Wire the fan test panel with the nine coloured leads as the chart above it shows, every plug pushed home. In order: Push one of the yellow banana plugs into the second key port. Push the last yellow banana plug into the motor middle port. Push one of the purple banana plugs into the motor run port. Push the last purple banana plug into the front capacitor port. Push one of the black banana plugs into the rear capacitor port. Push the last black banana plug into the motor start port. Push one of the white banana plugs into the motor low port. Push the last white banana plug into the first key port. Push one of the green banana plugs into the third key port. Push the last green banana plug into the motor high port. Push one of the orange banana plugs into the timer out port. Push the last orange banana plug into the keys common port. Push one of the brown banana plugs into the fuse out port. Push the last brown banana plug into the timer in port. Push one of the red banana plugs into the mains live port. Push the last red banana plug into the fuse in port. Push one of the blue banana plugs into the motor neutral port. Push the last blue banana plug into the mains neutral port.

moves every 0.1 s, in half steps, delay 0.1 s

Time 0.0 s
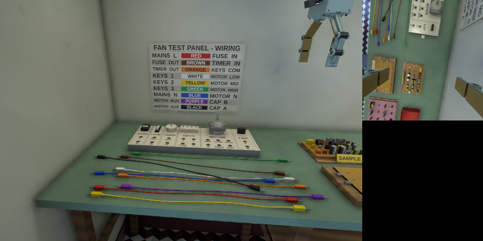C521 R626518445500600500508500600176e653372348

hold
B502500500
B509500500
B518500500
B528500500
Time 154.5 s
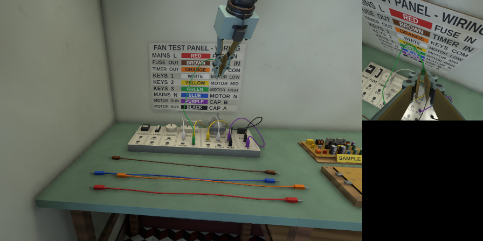C521 R539528465490584553598500519011e562364350

R496596456496524502500
R497582416495524498500
R495562393494522496500
R496548384491518495500
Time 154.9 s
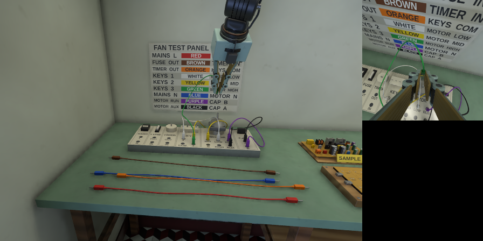C521 R538546459496584553600503502011e555372357

R498548383491512495500
R498548383494506496500
R497548386
R495554393495502498500
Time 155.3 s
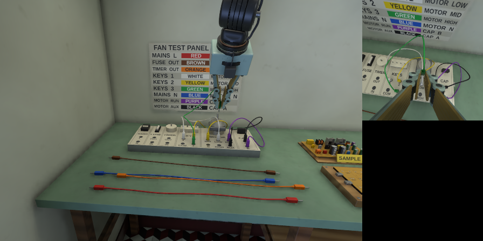C521 R538555435503586552600501493011e547372354

R497572416
R498592444
R497576473
R498534490
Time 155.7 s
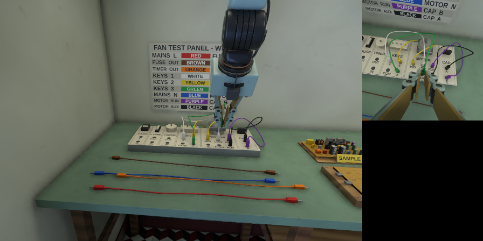C521 R537569418504586551600500492011e540380360

hold
R500498500
hold
R499500498
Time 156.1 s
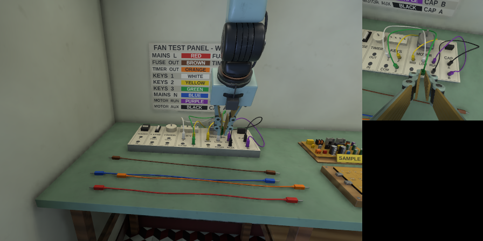C521 R537574417504587550600500492011e538383362

hold
R501502497
R501500497
hold
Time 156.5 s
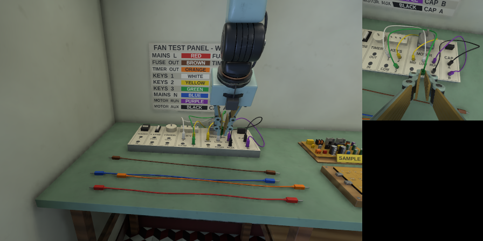C521 R537574416504587550600500492011e538383363

hold
R499526503
R501548506
R502552519
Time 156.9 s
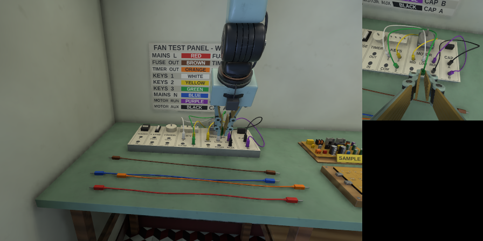C521 R537575416504587549600500492011e538384364

R502534525
R503512532
R502504530
R502496519
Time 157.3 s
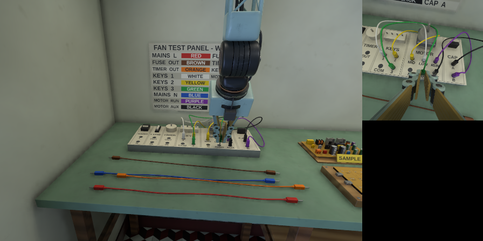C521 R537583421504587550600500492011e537392370

hold
hold
hold
R500504500
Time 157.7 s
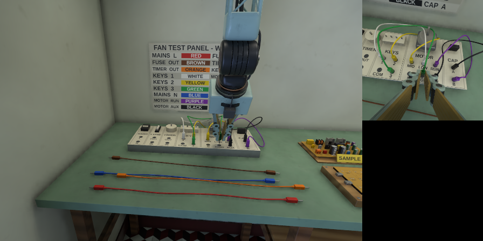C521 R538583424504587550600500492011e538392370

R501508502
R501512502
R501514502
R500514500
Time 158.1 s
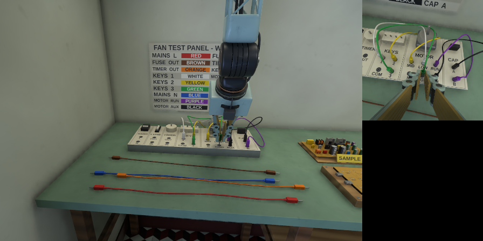C521 R538584424504587550600500492011e538393371

R500514500
hold
R500506500
hold
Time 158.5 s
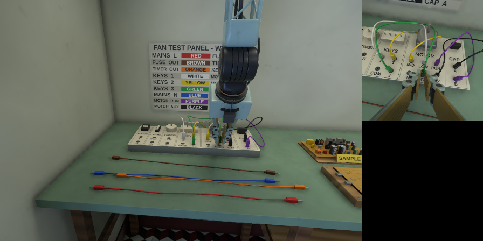C521 R538586424504586550600500492011e538396372

hold
R500512500
R502516499
R501522502
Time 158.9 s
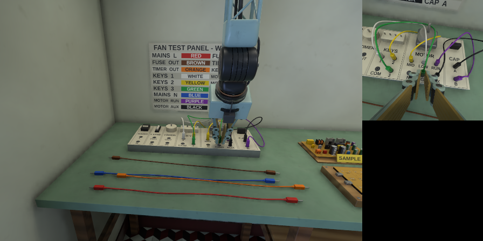C521 R538586424504586550600500492011e537396373

R501524502
R502528504
R502526506
hold
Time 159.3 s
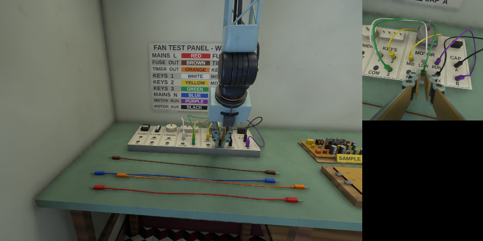C521 R538589424504586551600500492011e537398374

hold
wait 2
R502514504
R501506502
R501500502
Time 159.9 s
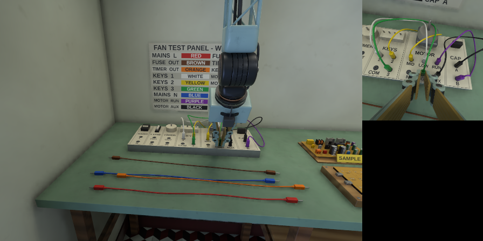C521 R538589424504586551600500492011e537399374

R502498499
R502498499
hold
hold
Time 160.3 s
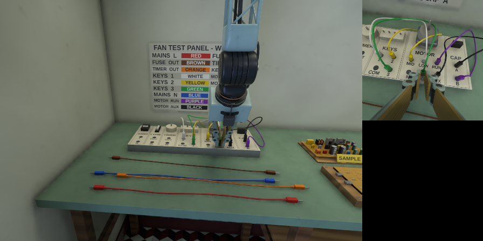C521 R538589424504587550600500492011e537398374

R502498499499500498510
R502498499500500500509
R500498500500500500500
hold
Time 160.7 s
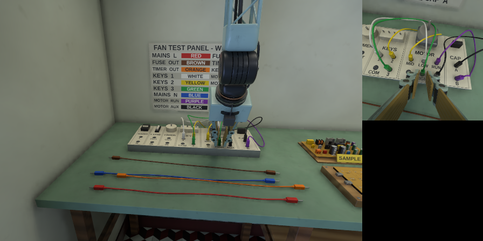C521 R538589424504587550600500492020e537398374

R498490496
R499476487
R499452472
R497430458498498501500
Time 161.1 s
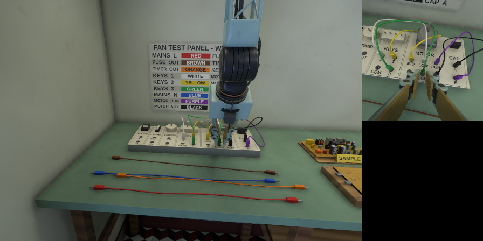C521 R538585422504586550600500493020e537395372

R495416452492492501500
R496416450482480503500
R503432451474472505500
R516450447470470502500
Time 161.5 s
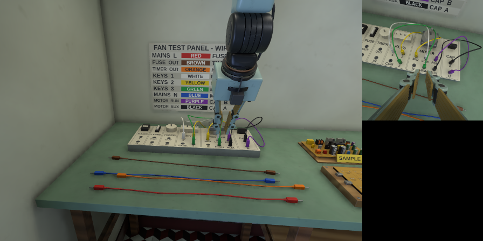C521 R537569412498590544600501502020e542379360

R527472447468472496500
R534492448468472492500
R537504454467472490500
R536512458468472487500
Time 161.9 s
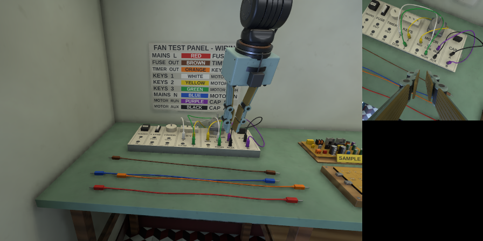C521 R543564401495597524598500522020e554368352

R534514463472472486500
R535518465475474482500
R532518469474474481500
R531516471475472478500
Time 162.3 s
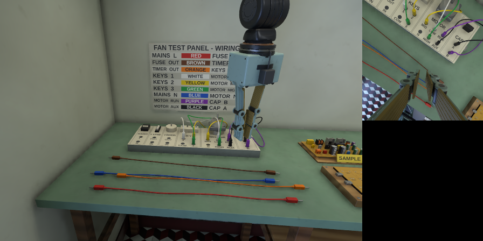C521 R550567393502600506591496540020e557369354

R528514475477472477500
R526514474479472476500
R526516474479472476500
R526516474479472476500
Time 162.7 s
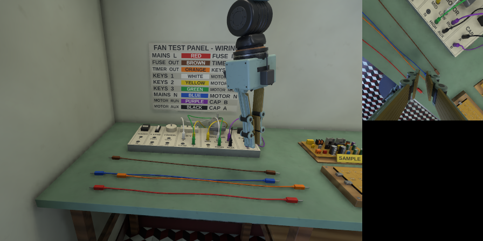C521 R556570388517598492580491559020e552374358

R525516476481474476500
R523516477480474474500
R521518478482472473500
R519520479482472473500
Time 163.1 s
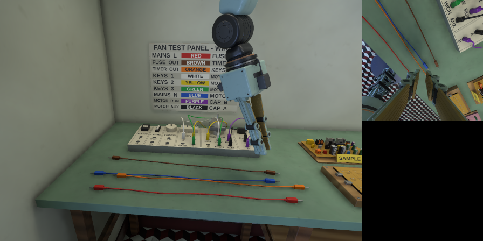C521 R561572383534592483566489574020e545381363

R520522481482472473500
R519522483484472472500
R517524484484472472500
R515526485484472472500
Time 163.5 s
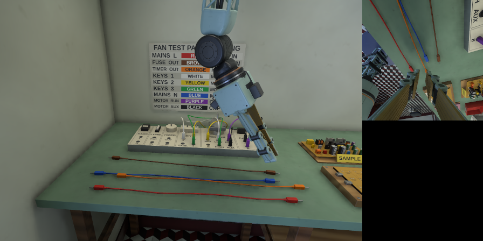C521 R565577379554582482548488587020e533391367

R514528487484474472500
R512530488484472472500
R511532491484472472500
R509534492486472473500
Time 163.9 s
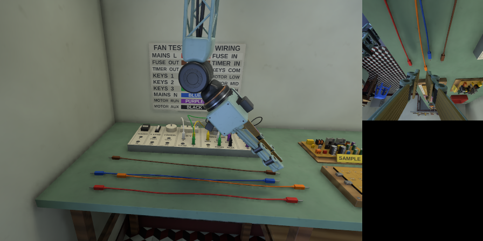C521 R568582377571569484528493596020e519406372

R507536495486472473500
R505538496486470473500
R502538499491476478500
R502536499494486487500
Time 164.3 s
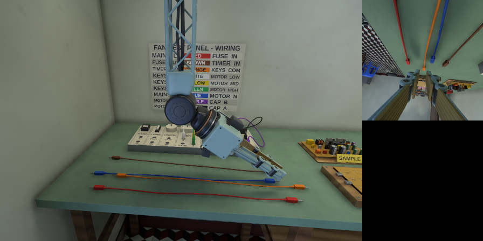C521 R570590376585553493509499600020e504425374

R504526498
R502514499500498500500
hold
hold
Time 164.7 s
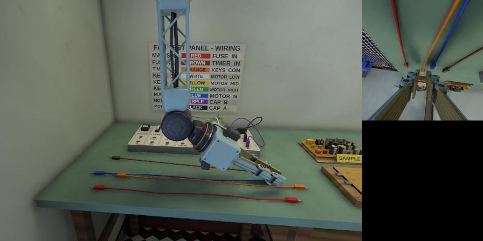C521 R570594376587549496505500600020e499435376

hold
hold
R501500502
hold
hold
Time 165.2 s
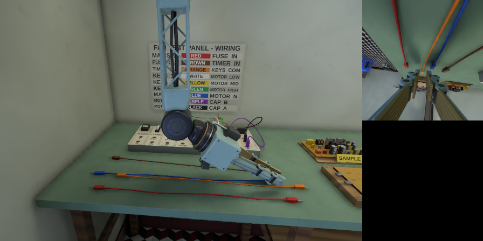C521 R570594376587550496505500600020e499434375

hold
R515500500
R534500498
R556502498500502500500
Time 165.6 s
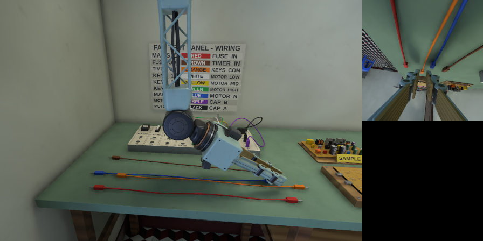C521 R572594376587550496505500600020e500434376

R566502496
R562510497500502500500
R549518497
R528522499
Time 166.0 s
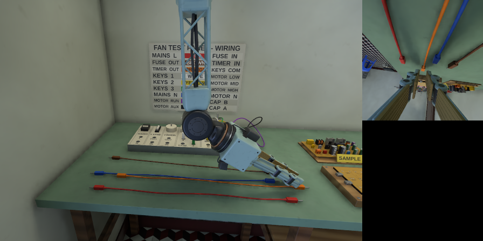C521 R585596375586550494506500600020e509435382

R509520501
R500514500
R498508501
R500504500
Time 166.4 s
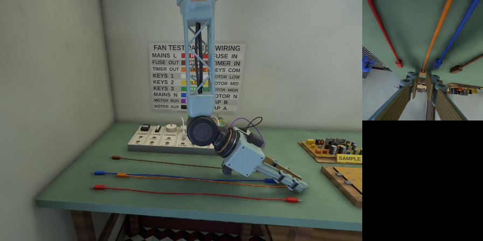C521 R587599375587550494506500600020e511439384

hold
R500502500501500502490
R500502500501500502490
R500502500500500500490
hold
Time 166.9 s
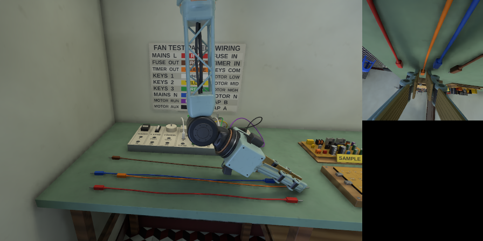C521 R587599375587550495506500600020e511439384

R500502500500500500488
hold
hold
hold
